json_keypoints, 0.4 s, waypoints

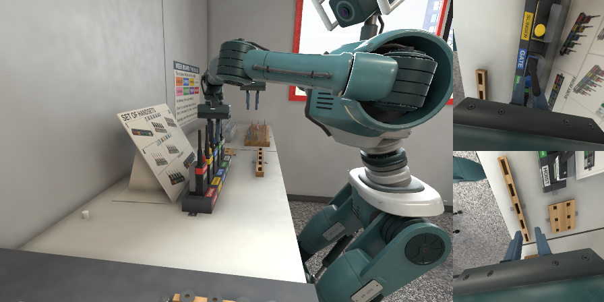R 331 -404 252, 0 0 -100, 100 -2 0, 26. L 453 -131 161, 0 0 -100, 100 -2 0, 14. Base. Camera 288 727 346, 13 -96 -26, -99 -14 2
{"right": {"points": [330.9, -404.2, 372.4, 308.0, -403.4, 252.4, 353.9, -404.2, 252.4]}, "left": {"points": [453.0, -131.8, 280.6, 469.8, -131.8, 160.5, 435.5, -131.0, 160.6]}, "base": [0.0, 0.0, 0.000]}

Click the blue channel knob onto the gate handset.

{"right": {"points": [330.9, -403.6, 372.4, 307.7, -403.3, 252.4, 353.6, -404.0, 252.3]}, "left": {"points": [452.9, -132.5, 268.3, 462.7, -132.5, 148.2, 442.2, -132.0, 148.3]}, "base": [0.2, 0.1, 0.000]}
